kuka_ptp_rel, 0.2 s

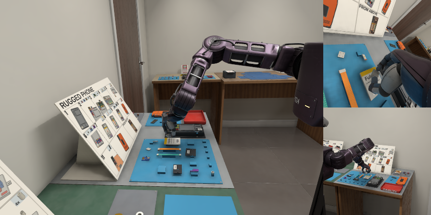R joints 104 13 -132 92 73 -75 136, 546 -95 44, 0 0 -100, 62 -79 0, 8, tips 14 23 91, 15 52 92, 5 36 58, -8 35 51, -18 34 47. Torso joints 617. Base. Camera 432 606 411, 18 -93 -32, -98 -18 -4

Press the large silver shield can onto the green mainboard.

PTP_REL {A1 0.85, A2 0.39, A3 -2.15, A4 -1.04, A5 3.28, A6 0.45, A7 2.38}
GRIP(5.4)
SET_torso({t1 1.3})
